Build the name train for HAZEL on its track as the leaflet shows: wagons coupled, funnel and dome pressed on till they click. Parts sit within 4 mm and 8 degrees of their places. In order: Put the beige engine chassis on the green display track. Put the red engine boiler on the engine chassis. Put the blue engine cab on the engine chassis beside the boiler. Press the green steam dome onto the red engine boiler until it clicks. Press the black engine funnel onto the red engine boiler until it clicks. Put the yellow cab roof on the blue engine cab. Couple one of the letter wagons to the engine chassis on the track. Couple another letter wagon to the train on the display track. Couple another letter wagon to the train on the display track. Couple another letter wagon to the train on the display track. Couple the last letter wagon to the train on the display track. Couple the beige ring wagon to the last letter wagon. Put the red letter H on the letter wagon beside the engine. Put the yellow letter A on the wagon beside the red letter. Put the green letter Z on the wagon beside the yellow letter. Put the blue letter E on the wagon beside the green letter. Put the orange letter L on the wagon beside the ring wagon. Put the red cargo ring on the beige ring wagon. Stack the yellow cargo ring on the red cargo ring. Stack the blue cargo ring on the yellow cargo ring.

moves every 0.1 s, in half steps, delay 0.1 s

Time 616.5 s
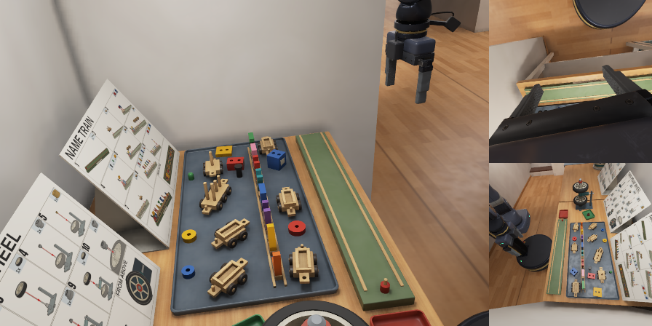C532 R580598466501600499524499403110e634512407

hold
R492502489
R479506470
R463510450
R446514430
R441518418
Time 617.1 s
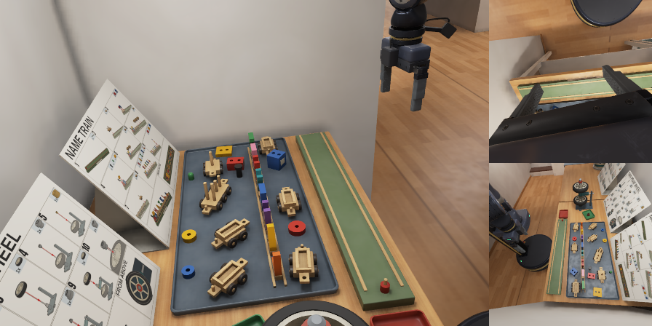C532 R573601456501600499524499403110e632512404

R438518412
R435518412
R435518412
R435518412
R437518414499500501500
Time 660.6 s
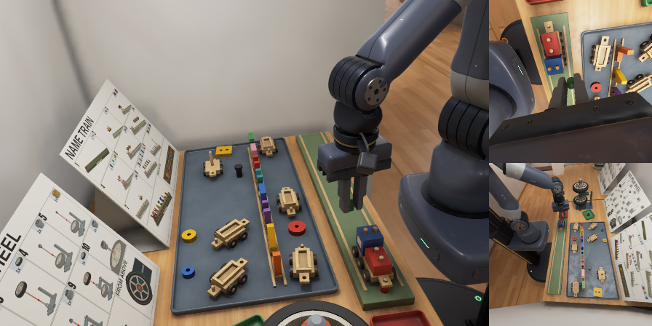C532 R537620387500600501402500481015e592505417

R536556463496516498500
R517546481
R504530493500502500500
hold
R500502500
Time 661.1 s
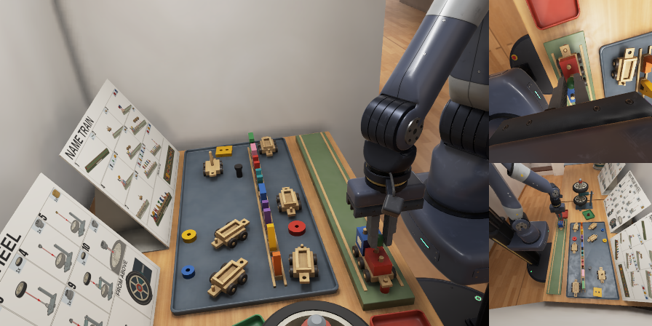C532 R543631380500600501400500491015e586506411

hold
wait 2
R500500503
R498500504
hold
hold
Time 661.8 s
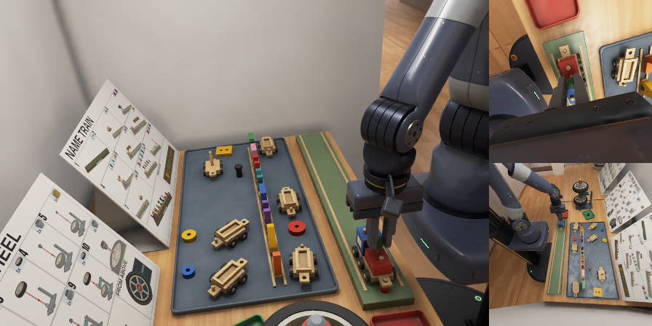C532 R543631380500600500400500491015e586506411

hold
R500502500
R499504501
R499506501500502500500
R499508501
R500510500
R501510501
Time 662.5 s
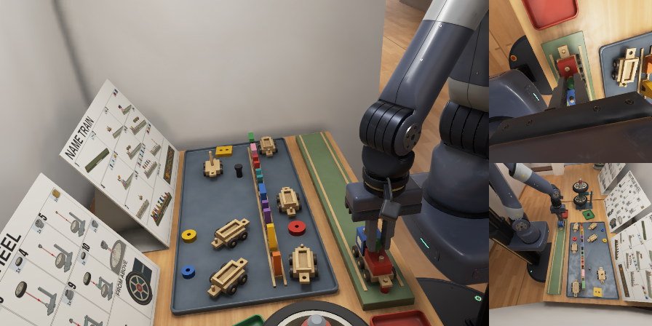C532 R543633380500600501400500492015e584507410

R501510501
R499512501
R499508501
R501504501
hold
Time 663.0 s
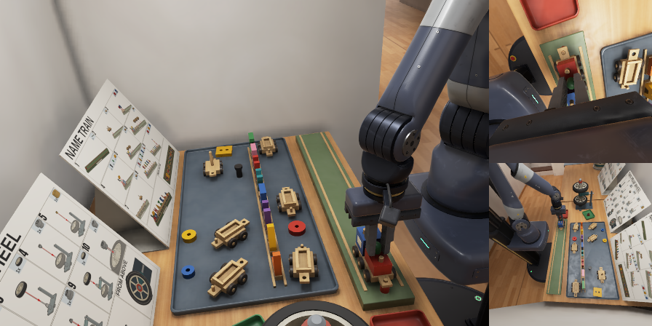C532 R543635380500600501400500492015e583507409

hold
R501506501
R500512503
R500516503
R501516501
R500514503
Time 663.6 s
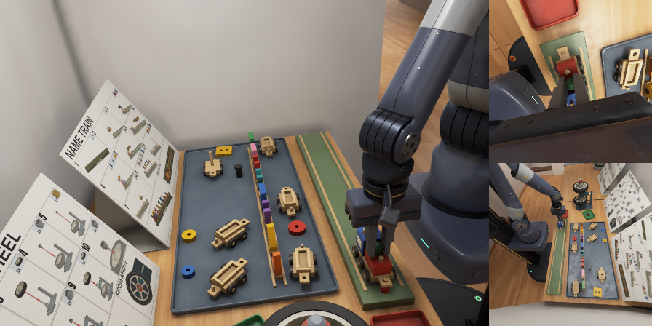C532 R543636380500600501400500492015e582508408

hold
hold
R499506501
hold
R500504503
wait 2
R500500503
R500496503
R500494503
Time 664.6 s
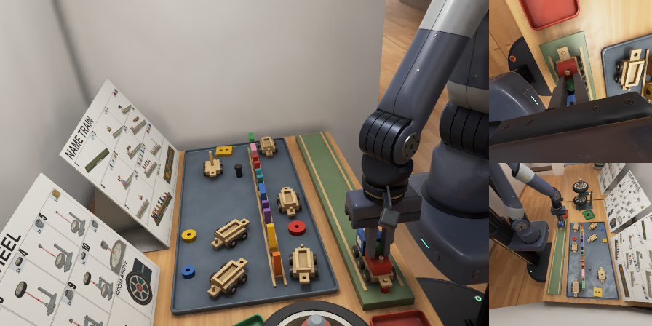C532 R543636380500600500400500492015e582508408

hold
hold
hold
R500500500
R500504500500500500510
hold
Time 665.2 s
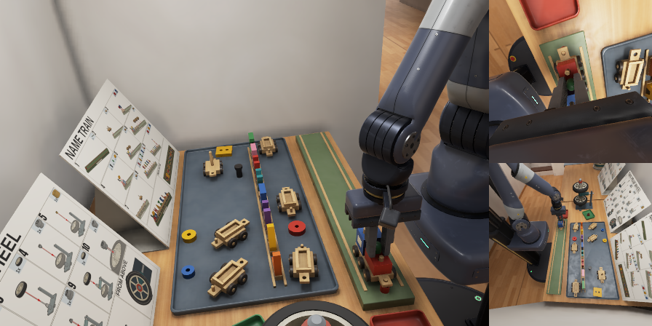C532 R543636380500600500400500492019e582508408

R500500503
hold
R500496503
R501478501
R500456500
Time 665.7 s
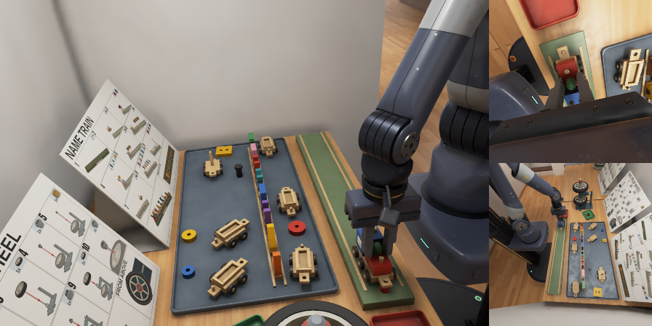C532 R543634380500600500400500492025e584507409

R501428501
R498408504500500500511
R491404517
R478416535
R461444560
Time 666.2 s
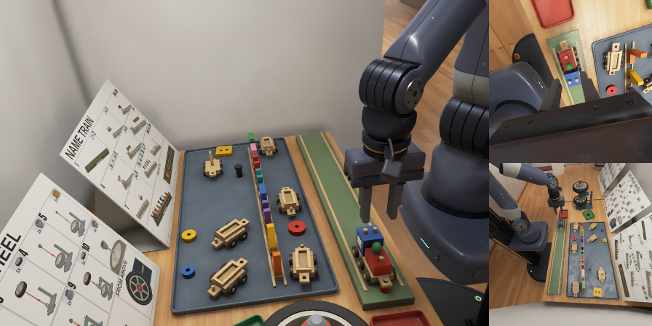C532 R541612383500600500400500492036e599505421

R446474579
R442492589501498499500
R439500592
R439508592
R439510592501498501500
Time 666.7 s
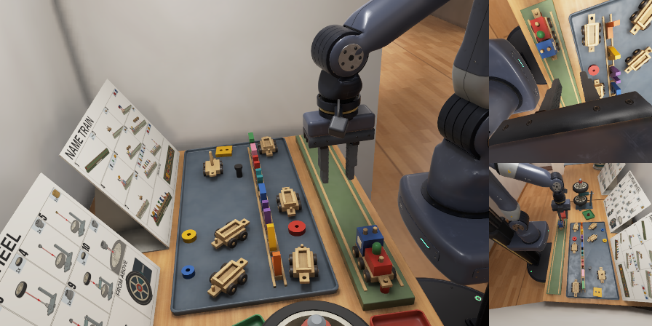C532 R525609406501600499400501491036e595505420

R440512593
R440516593
R439518592
R439520589503498500500
R440524591
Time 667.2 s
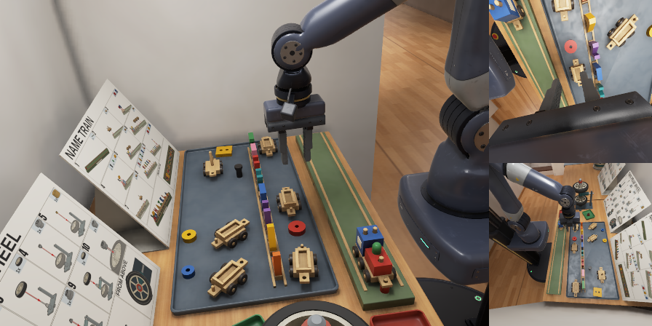C532 R508613432501600499401501489036e579507423

R442526589
R442528589
R443530588501498501500
R443534588
R443536585
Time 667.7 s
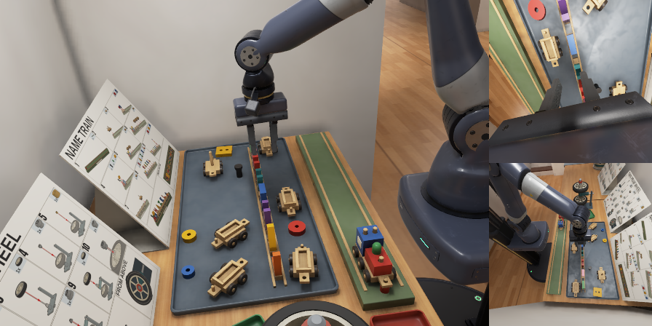C532 R492621456501600499401501489036e561514433

R444542584
R447548581
R453556570501498501500
R461560560
R475552538
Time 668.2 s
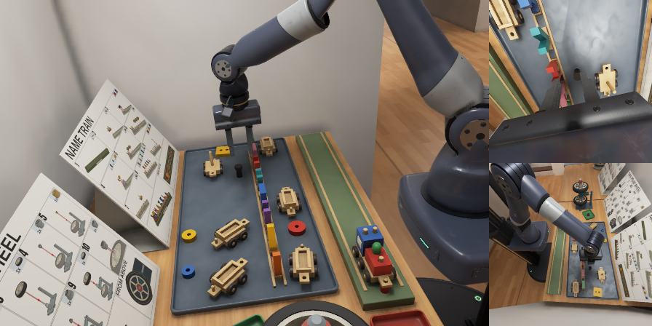C532 R480635474501600500401501488036e545527445

R490540518
R497522506
hold
hold
hold
hold
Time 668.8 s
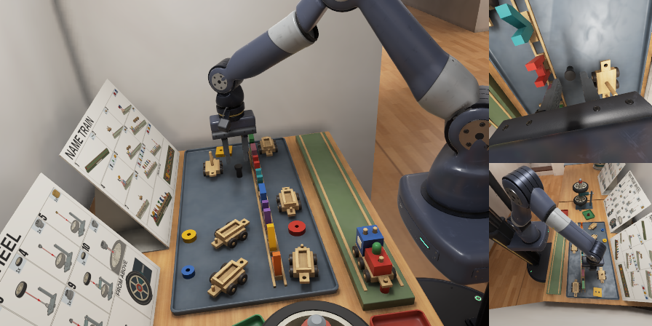C532 R479639475500600500401500488036e541531447

hold
R503498497
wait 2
R503498500
hold
R503502500
R503514500
R503528500
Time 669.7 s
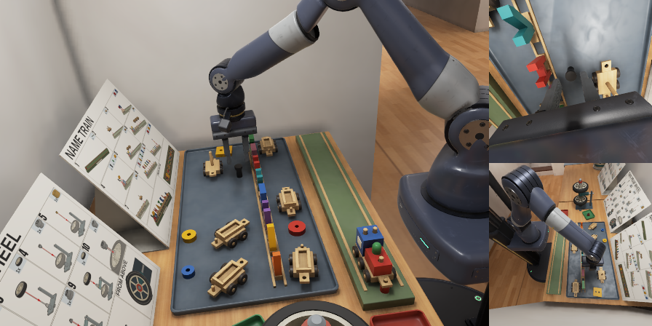C532 R479640475500600500401500488036e541531447

R501532501500502500500
R500526500
R501514499
hold
hold
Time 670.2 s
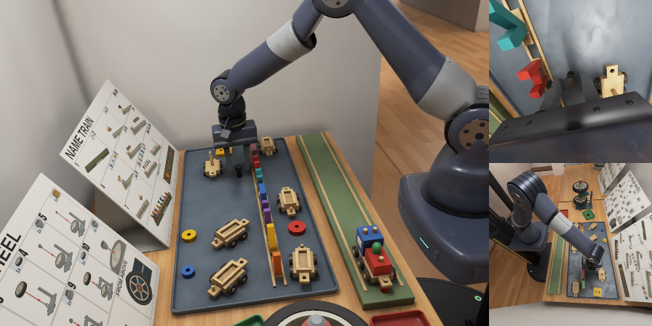C532 R479646475500600500401500489036e539533448

R501498501500500500473
hold
hold
hold
R501496499
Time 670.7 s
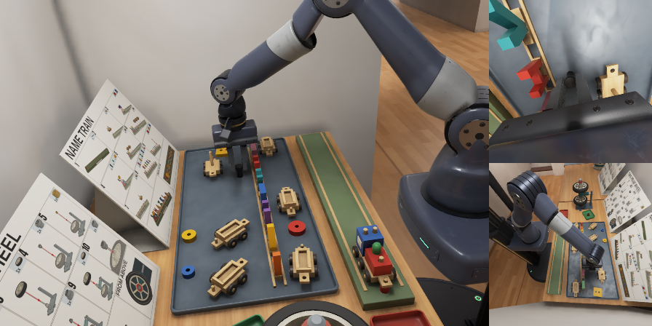C532 R479646475500600500401500489020e539533448

R501478499
R501456499
R504428496
R512414486
R528424460
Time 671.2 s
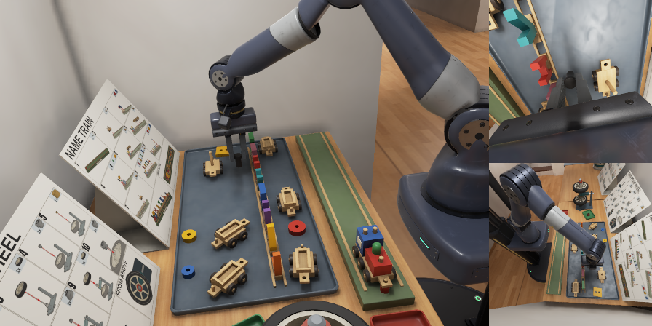C532 R480632474500600500401500489020e545527445

R544444433
R553458419
R556464416
R556468416
R557470415
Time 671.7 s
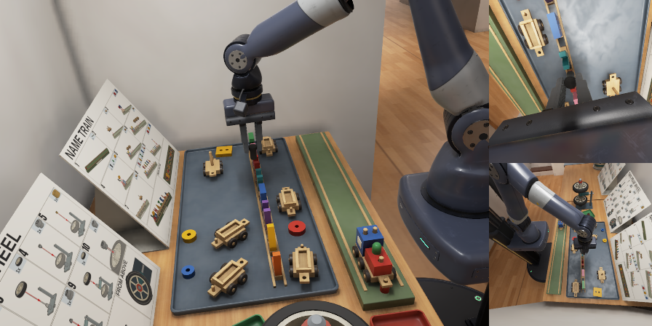C532 R493621454500600501401500488020e561515433

R558474414500502500500
R557476412
R557476412
R556478413
R557482415
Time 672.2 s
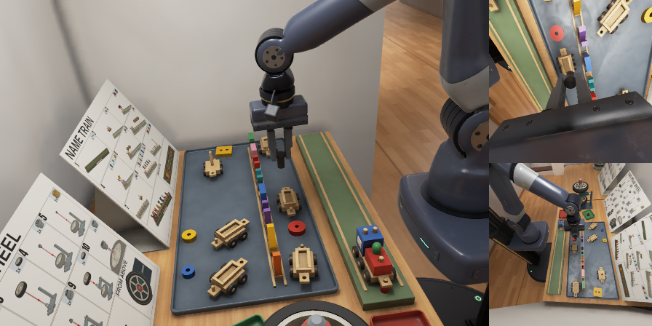C532 R508614430500600501401500489020e578508423

R557484412497502500500
R557486412
R557488412
R557492412
R557498412
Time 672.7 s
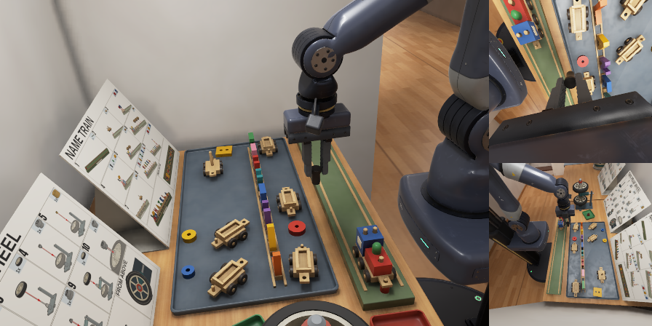C532 R524611406499600501400499490020e593505420

R558502411
R558508411497502497500
R556518413
R551532418
R543548429
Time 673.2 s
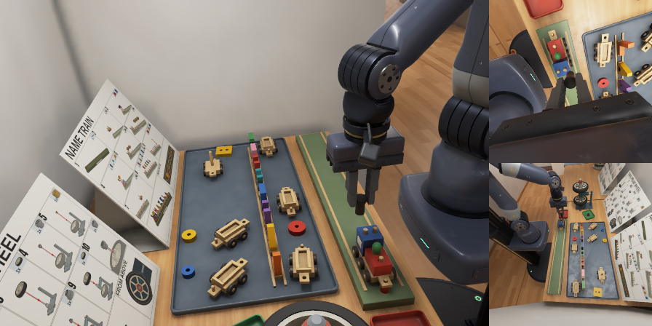C532 R539615383500600501400500491020e596505419

R532558447
R519556468
R509542486
R502522496
hold
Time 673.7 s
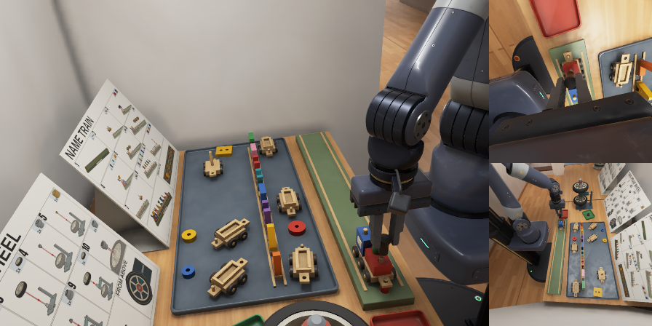C532 R544626375500600501400500491020e588506412

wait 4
R498500504
hold
hold
hold
R500500500500502500500
R499504501
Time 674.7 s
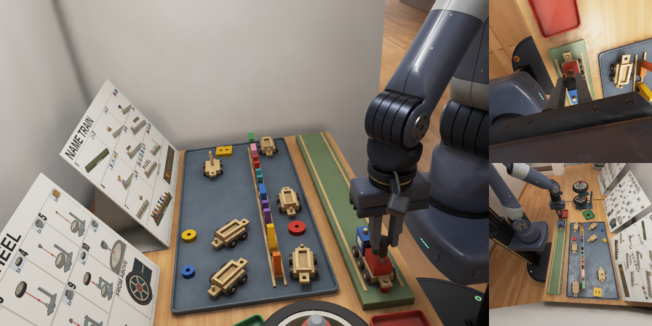C532 R543627376500600500400500492020e588506412

R499506501
R499508501
R500510500
R500510500
R501510501
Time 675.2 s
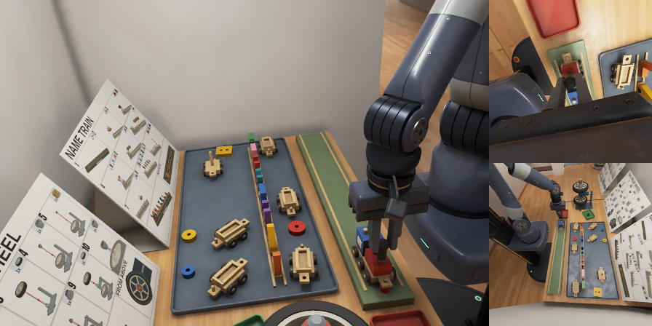C532 R543629375500600500400500492020e586507410

R500510503
hold
R499504501
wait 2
R501506501
R501512501
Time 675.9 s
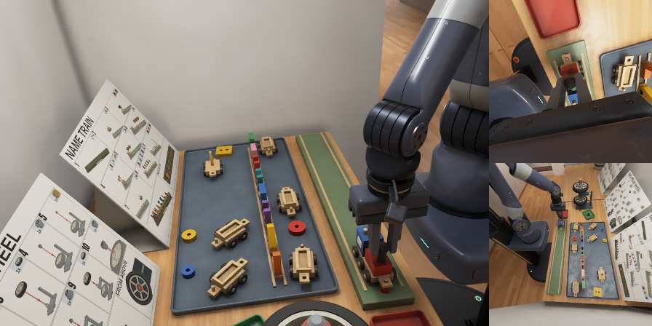C532 R543630375501600500400501492020e586507410

R500516503
R500518503
R500516503
hold
hold
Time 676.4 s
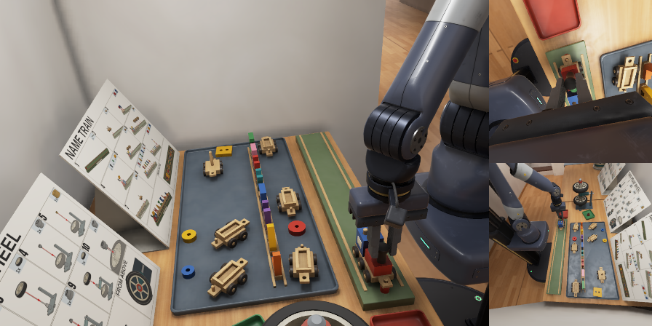C532 R543631375500600500400500492021e584507409

R500506503
R500504503
hold
hold
R501498501
R501494501
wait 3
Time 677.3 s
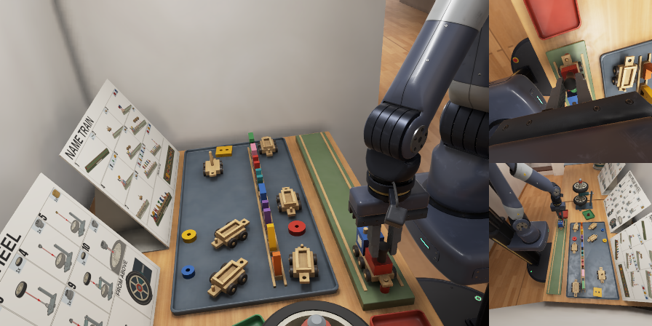C532 R543631375500600500400500492020e585507409

R500500503
R500504503500500500511
hold
hold
hold
R500496500
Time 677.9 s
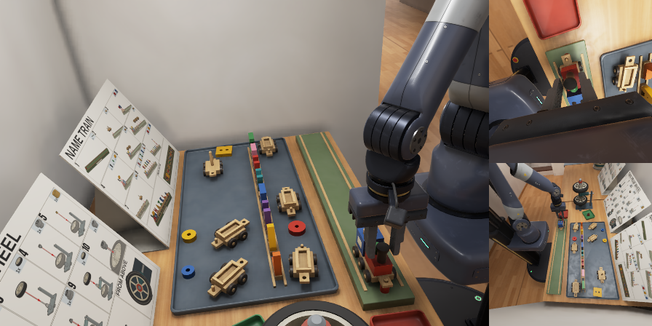C532 R543631376500600500400500492031e585507409

R500478500
R498458507500500500531
R484446532
R468446559500502500500
R456458581
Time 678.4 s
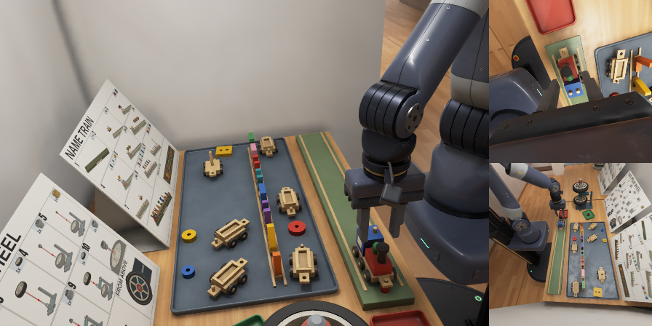C532 R540621382500600500400500493052e592505416

R449472591500502500500
R446484596501502501500
R446490596
R446492596503502500500
R446494596
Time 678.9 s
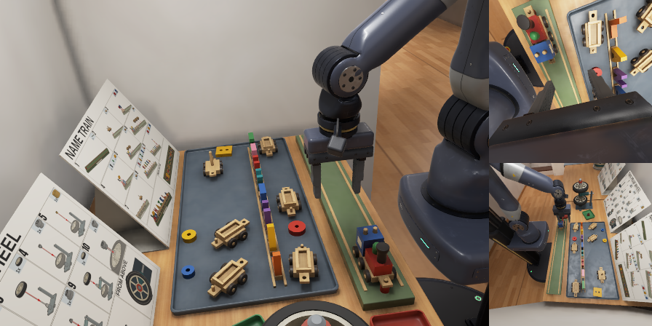C532 R526616406500600500400500494062e591505419

R447498598501502501500
R447500598501502501500
R446502599503502500500
R446504596503502500500
R446506596
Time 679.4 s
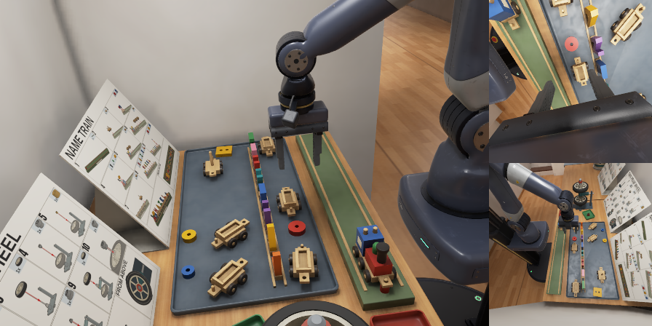C532 R511616432500600500400500496062e579507423

R446506596501502501500
R446508596
R446510596503502500500
R447514595501502499500
R448516594500502500500
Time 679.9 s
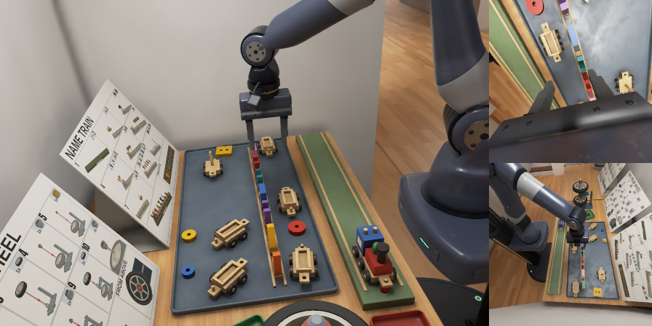C532 R497618457501600500400501498062e563513434

R447516595501502501500
R448518594501502501500
R448522594501502501500
R448526594501504501500
R449530591
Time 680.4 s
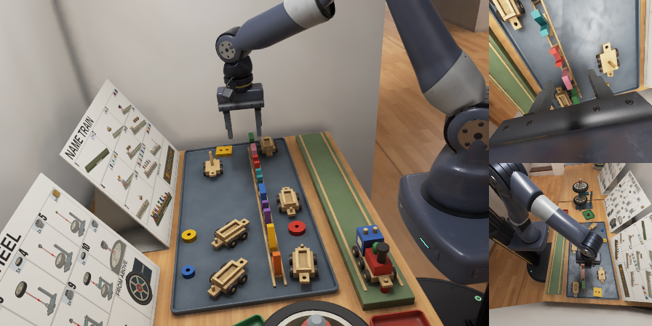C532 R483624482500600500400500500062e549525448

R450534589
R453542587500502500500
R456550581
R462560567501502501500
R471564553
